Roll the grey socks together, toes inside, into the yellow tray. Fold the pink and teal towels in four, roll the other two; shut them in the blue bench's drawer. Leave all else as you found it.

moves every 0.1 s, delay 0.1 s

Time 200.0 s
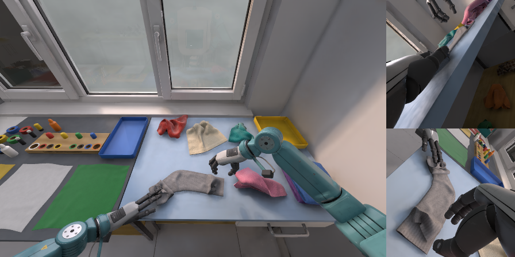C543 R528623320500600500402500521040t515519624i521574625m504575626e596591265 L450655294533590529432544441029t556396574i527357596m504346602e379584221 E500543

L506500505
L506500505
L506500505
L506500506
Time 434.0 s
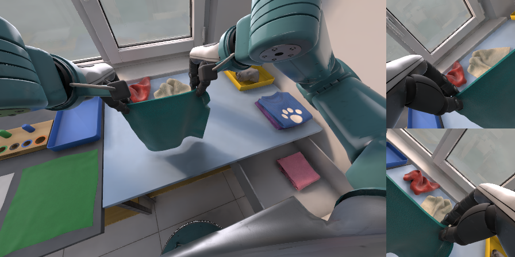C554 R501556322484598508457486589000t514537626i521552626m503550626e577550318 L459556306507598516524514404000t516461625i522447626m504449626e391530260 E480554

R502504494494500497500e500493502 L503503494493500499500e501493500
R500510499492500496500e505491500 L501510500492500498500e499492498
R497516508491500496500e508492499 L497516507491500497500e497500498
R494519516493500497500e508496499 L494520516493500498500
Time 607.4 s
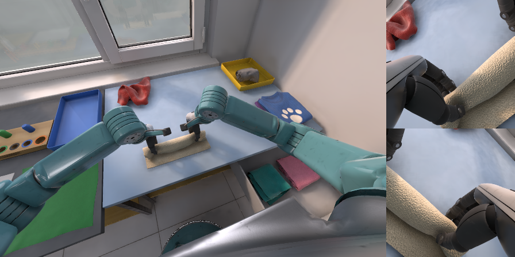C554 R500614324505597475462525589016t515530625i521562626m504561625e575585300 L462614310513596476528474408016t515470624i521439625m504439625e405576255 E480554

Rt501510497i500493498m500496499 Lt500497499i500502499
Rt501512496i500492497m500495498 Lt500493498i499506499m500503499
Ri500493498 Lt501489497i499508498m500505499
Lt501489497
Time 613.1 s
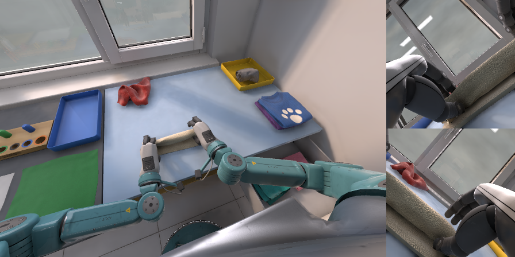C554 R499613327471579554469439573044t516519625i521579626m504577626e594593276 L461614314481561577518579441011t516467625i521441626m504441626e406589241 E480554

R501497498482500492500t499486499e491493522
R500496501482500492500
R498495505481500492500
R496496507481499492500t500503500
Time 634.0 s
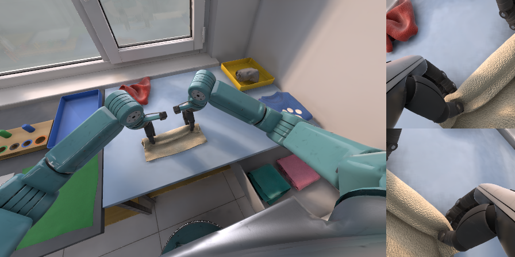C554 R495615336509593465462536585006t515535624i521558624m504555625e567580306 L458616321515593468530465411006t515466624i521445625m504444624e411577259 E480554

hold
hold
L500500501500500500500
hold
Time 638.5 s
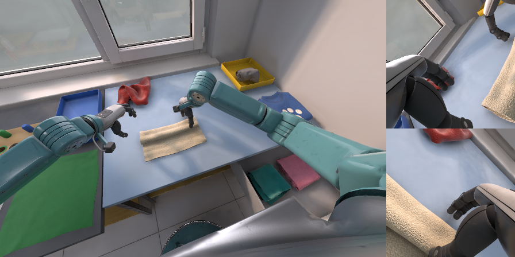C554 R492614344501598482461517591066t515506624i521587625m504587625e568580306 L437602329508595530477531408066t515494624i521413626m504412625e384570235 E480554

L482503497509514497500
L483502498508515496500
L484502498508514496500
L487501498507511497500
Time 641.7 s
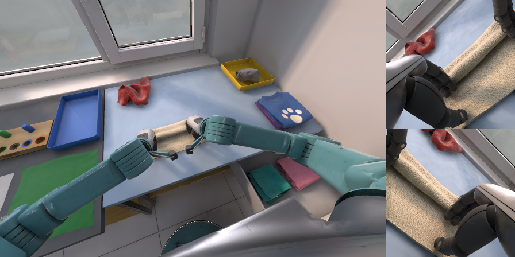C554 R498616325492599506461492592034t515523624i521572625m504572625e584587294 L462616311502600509530508405035t515478624i521428625m504428625e408588245 E480554

hold
hold
R500503502t501497501i500502500m500501500 L499503502t500502500i500499500m500498500
R499503503t501490501i500507500m500507500 L499503503t500509500i500493500m500491500
R498503504t501483500i500513500m500513500 L499503504t501516500i500488500m500484500
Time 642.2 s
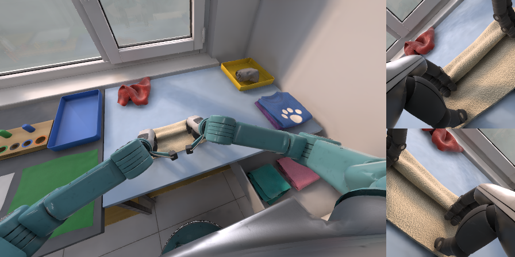C554 R498616325492600505461492592034t515522624i521572625m504572625e583587294 L462617311502600509530508405036t515478624i521428625m504428625e408588245 E480554

R498504503t500480499i500512500m500515499 L498503503t501518500i500488500m500487500
R499504503499500500500t500481499m500512499 L498503503499500499500t501518500i500493500m500494500
R499504502t500484499m500508500 L499504503t501514500
R499504503 L499504503499500500500t501510499
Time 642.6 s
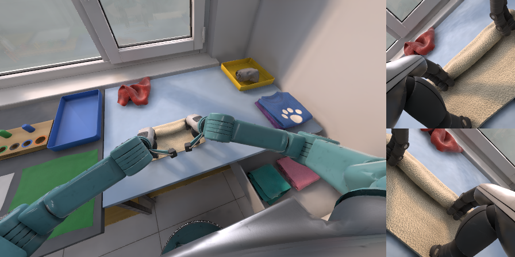C554 R497616327492600505461492592063t516508624i521585625m504587625e583587295 L462616313503600508530507405063t515492624i521415625m504413625e408587246 E480554

R499504502499500499500t500502500i500498500m500499500 L499504502
R499504502t500512501i500494500m500495500 L499504502t500497500i500502500m500501500
R499503503t500518501i500491500m500493500 L499503503t500488501i500505500m500503500
Rt500517500 L499503502500500500500t500482501i500508500m500504500
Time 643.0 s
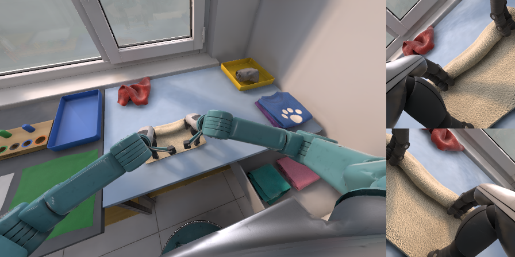C554 R497617328492600503461494592068t515503624i521583625m504588625e582587295 L461617314503600507530506405070t515499623i521415625m504414625e408587246 E480554

Ri500495500m500495500 Lt501482500i500507499m500504499
Ri500497500m500495500 Lt501488500i500505500m500504500
Rt500503500i500497500m500495500 Li500503500m500505500
Lt500498500i500502500
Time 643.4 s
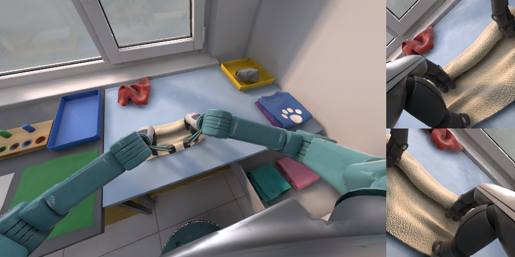C554 R497617328492600503461494592046t516518624i521576625m504581625e581587296 L461617314504600506530505405048t516484624i521423625m504419625e408587247 E480554

Rt500501500m500498500 Li500502500m500504500
Rm500498500
Lm500502500
Li500501500
Lm500501500
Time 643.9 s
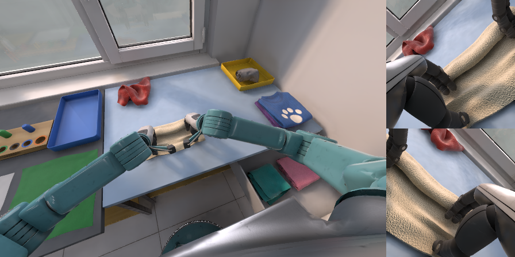C554 R497617328492600503461494592042t516518624i521574625m504577625e581587296 L461617314503600507530505405042t516483624i521427625m504424625e408587247 E480554

Rt500500501 Lt500499500
Rt500498500i500502500m500501500 Lt500501500i500498500m500499500
R500502501t499493501i500508501m500506501 L499502502t499507501i500492501m500493501
R500502502t499487500i500514500m500512500 Lt499512500i500485500m500487500
Rt499486500i500514500m500512500 Lt499513500i500486500m500487500
R500503501t500487500 L500503501t500512500
R499503501t500490500 Lt500510500
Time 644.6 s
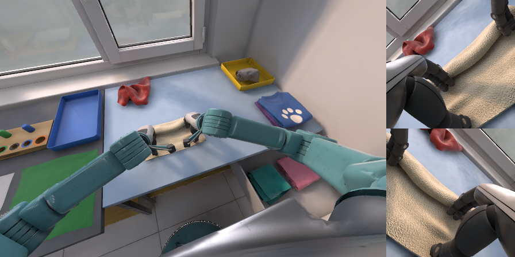C554 R497616329492600503461494592062t515510624i521587626m504587625e581587296 L461616315503600507530505405062t515490624i521413626m504413625e408587247 E480554

Rt500492500 L500503501500501500500t500508499
Rt500494499 Lt500507499
Lt501505499
Rt500499500m500499500
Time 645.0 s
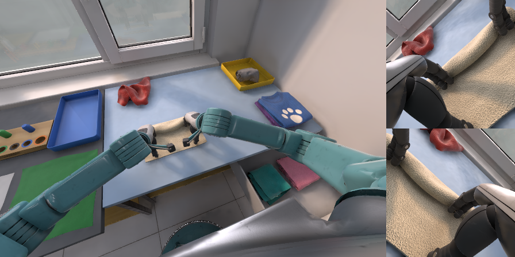C554 R496616329492600503461494592074t515502624i521590626m504590625e581587296 L461617315504600506530505405073t515498624i521410626m504410625e408587247 E480554

Rt500506501i500497500m500498500 Lt501502500
Rt500510501i500495500m500497500 L500502499t501501500
Rm500497500
R500503500500500500500t500507500 Lt501500501
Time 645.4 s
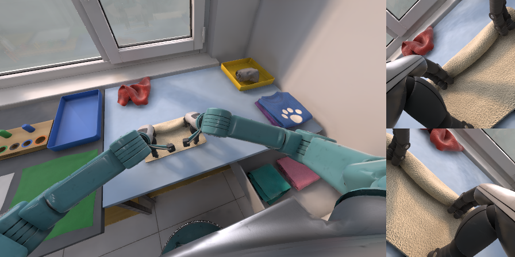C554 R496616329492600503461494592070t515503624i521588626m504588625e581587296 L461617315504600506530505405075t515499624i521410626m504410625e408587247 E480554

Ri500499500m500498500
R501502500t500509500i500496500m500496500 L499502498t500494501i500504500m500504500
R502501498t501518499i500489499m500493499 L498501495t500489500i500509500m500510500
R503500496t502527496i500483498m500489498 L498500493i500511500m500512500
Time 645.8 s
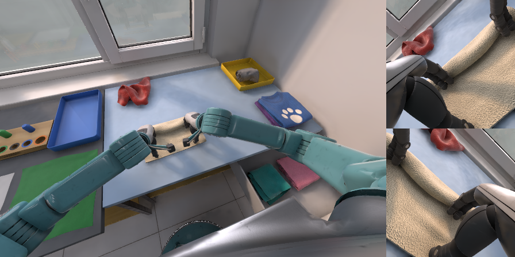C554 R497616329493600502461495592061t515509624i521585626m504585625e581587296 L461616315504600506529505405072t516498625i521411626m504410625e408587247 E480554

R502499496t502525495i500483497m500488498 L499499494t499490500i500511500m500512500
R502498496t501520494i500485497m500487498 L500498495t499490500i500512500m500512500
R502497496t500513496i500488498m500489499 L500497496t499490500i500511500m500511500
R502497496t500509498i500491499m500491500 L501497496t500490500i500506500m500505500
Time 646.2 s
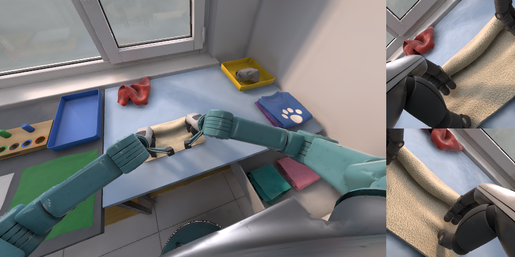C554 R498616327492600503461494592015t517537620i521564623m504571623e582587295 L461616312504600507529505405045t515486625i521425626m504426625e407587245 E480554

R501498497501500500500t498484506i500509504m500504503 L501499497501500501500t500499499i500503499
R501499497t498485506i500508503m500504502 L502500497t501489498i500510498m500506499
Rt498485504i500508502m500502501 Lt500497500i500501500m500502500
Rm500499500 Lt500497501
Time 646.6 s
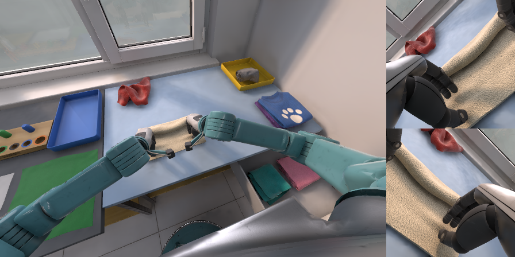C554 R498615326492600504461493592014t516536622i521563625m504567625e583587295 L461615311503600507529506405032t515478624i521432625m504431625e407587245 E480554

R500501500 Lt500495499i500501499m500501499
R500500500 Lt500499500i500499500m500499500
R501500498499500500500 L500500499499500500500
R501501497498500499500 L501501498498500499500
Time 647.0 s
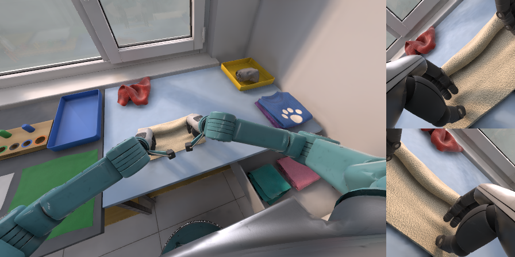C554 R498615325492600504461494592026t515527624i521567625m504568625e583587295 L461615311503600507529506405021t516471624i521435624m504434625e407587245 E480554

R502503496498500499500 L502501496498500499500
R502503496497500499500 L501502496497500499500
R502504495497500498500 L501503496497500499500t500501500
R501505497 L501504498498500499500
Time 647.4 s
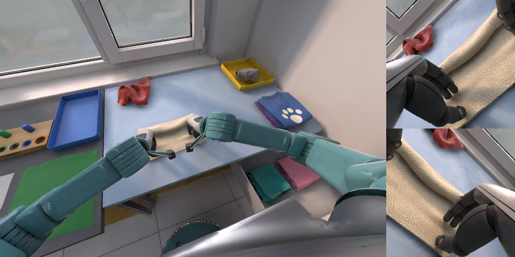C554 R499616324494600501461497592026t515527624i521567625m504568625e583587294 L462616309504600504529503404025t515473624i521433625m504433625e407588245 E480554

R501505499498500499500 L501505499498500499500
R501504500 L500504500
Rt501499501
Rm500500501
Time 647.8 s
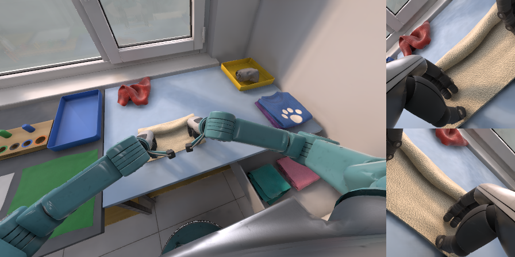C554 R499617323495600498461500592026t515527624i521568625m504568625e583587295 L462617309505600502530500404025t515473624i521433625m504433625e407588245 E480554

hold
R500504499 Li500499501m500499501
Rt500502500i500499500m500498500 Lt500499500i500501500m500501500
Rt500505500i500496500m500495500 Lt500496500i500504500m500504500
Li500505500
Rt500505500i500496500m500496500 Lt500496500m500504500
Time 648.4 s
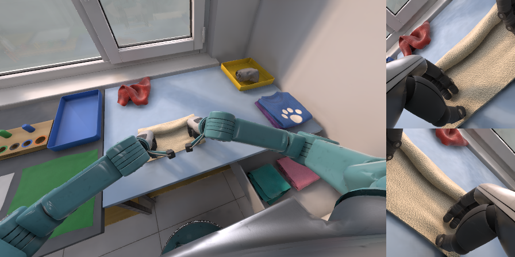C554 R499617323495600498461500592021t515529625i521565625m504564625e582587295 L462617309505600502529500404021t515472624i521435625m504435625e407588245 E480554

Rt500505500i500496500m500496500 Lt500496500i500505500m500504501
R501504500t500505500i500496500m500496501 Lt500496500i500505500m500504501
Rt500505500i500495500m500496501 Lt500496500i500505500m500504500
Rt500505500i500495500m500496500 Lt500496500i500506500m500505500
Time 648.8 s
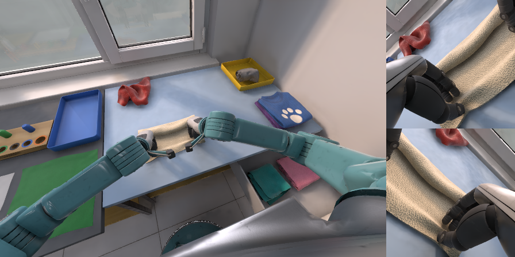C554 R499617323495600498461500592011t515534625i521561625m504559625e582587295 L462617309505600502529500404012t516468624i521441626m504440625e407588245 E480554

Rt500505500i500495500m500495500 Lt500495500i500506500m500505500
Rt500505500i500495500m500496500 Lt499495500i500506500m500505500
Rt500506500i500494500m500496501 Lt499495500i500507499m500505500
Rt500504499i500494499m500495500 Lt499494499i500507498m500505500
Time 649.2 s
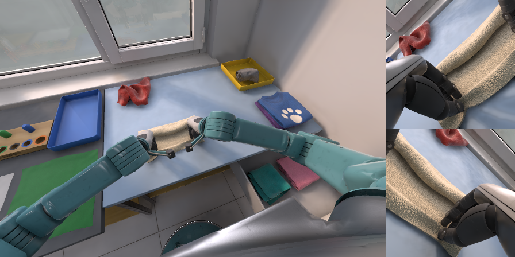C554 R499617323495600498461500592003t515537625i521556626m504555625e582587295 L462617309505600502529500404004t516464625i521446626m504445625e407588245 E480554

Rt500502499i500492499m500494500 Lt499496499m500505500
Rt500506498i500496499m500498499 Lt499497499i499503499m500506500
Rt500512497i499494498m500498498 Lt499496499m500502500
Rt501518494i499491496m500496497 Lt500490498i499507498m500502499
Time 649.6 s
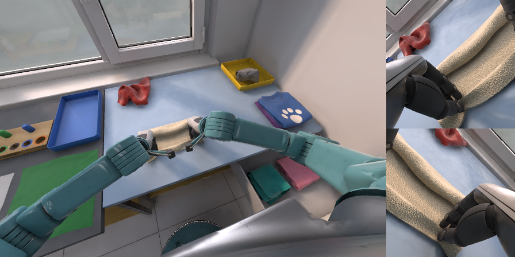C554 R499617323495600498461499592001t515536626i521553626m504552626e582587295 L462617309505600502529500404001t516465625i521447626m504450626e407588245 E480554

Rt501519494i499489496 Lt501485495i499510496m500503497
Lt501482494i499513495m500504497
Lt501482494m500504498
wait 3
Rt501518494
hold
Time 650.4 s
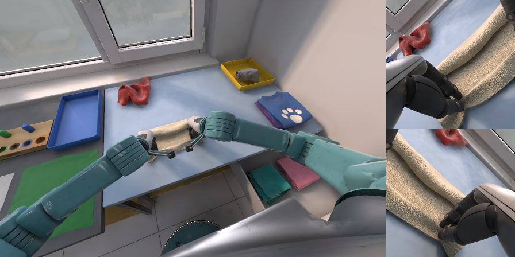C554 R499617323495600498461500592000t516539625i521553626m504551625e583587295 L462617309505600502529500404000t516464625i522448626m504452624e407588245 E480554

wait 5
R501504500
hold
hold
R500501501497500498500 L499500501497500499500
R500497502494500497500 L499496503494500498500
R499491504491500496500 L498490505491500498500
R498486505489500495500m501496498 L498486506488500497500
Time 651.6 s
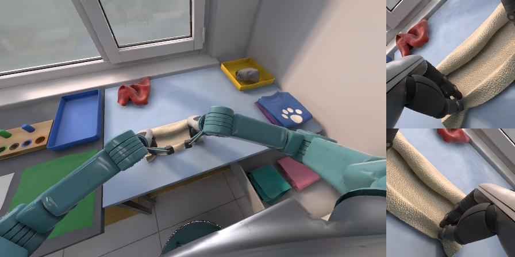C554 R500615323498600492461506592000t516539625i521553626m504551625e581587296 L462615309507600496529494405000t516463625i522447626m504453624e408587246 E480554

R497485508487500495500 L497485508486500496500
R496487511486500495500 L496487511486500495500
R495488513486500494500 L496488513486500495500
R494489513487499494500 L495489514486500496500
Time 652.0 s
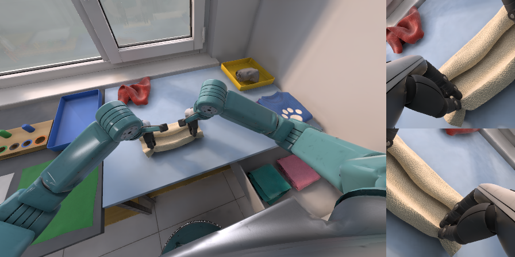C554 R498610326505596474462526589000t516539625i521553626m504551625e574583302 L460609312513596476529474408000t513459624i522447626m504453624e410583253 E480554

R494492514487499494500e481482518 L495492515486500496500e503479520
R494495516488500495500e484477519 L495495516487500496500e500476520
R494496517488500495500e485476518 L494497517488500496500e501475519
R494498517488500495500e483477516 L494498517488500496500e503476518
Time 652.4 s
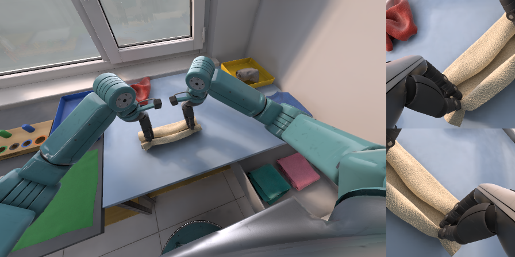C554 R497606331513590458464544583000t516539625i521552626m504551625e565576310 L459606317518590459527456414000t513459624i522448626m504453624e412575261 E480554

R494500517489500495500e483479513 L493500517489500496500e505477516
R494503517490501496500e482481511 L494503517490500497500e508478516
R493504517491501496500e479484508 L494505517491500497500e511478515
R494506517492500496500 L494506516491500497500e515479515
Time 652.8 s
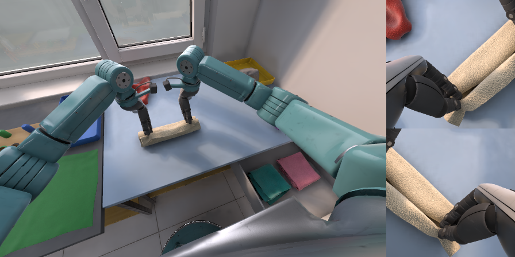C554 R494606337519580443468559574000t516539625i521552626m504551625e558567316 L456606323522580445524441423000t513459624i522448626m504453624e415565269 E480554

R495507515493500497500 L494507515493500498500e518483513
R495508514495500498500 L494507514496500499500m501502499
R496507512 L496507512498500499500
R497505508499500500500 L497506508498499500500
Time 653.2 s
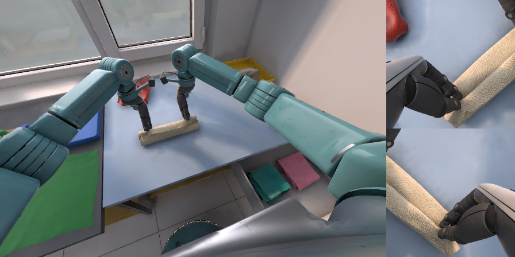C554 R492609344522572434471569566000t516539625i521552626m504551625e547562317 L454609330525573436521431430000t513459624i522448626m504452624e422557275 E480554

R499502504 L498503504
hold
R500501500
R500501500
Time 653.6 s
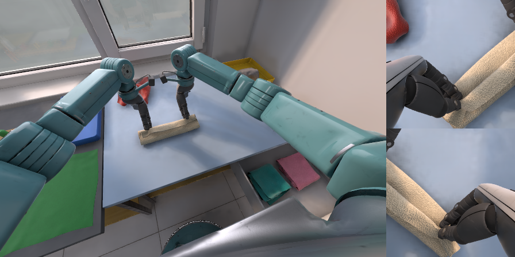C554 R491610346522572434471569566000t516539625i521552626m504551625e545561317 L453610332526572435522430431000t513459624i522448626m504452624e426556276 E480554

hold
hold
hold
R499500500
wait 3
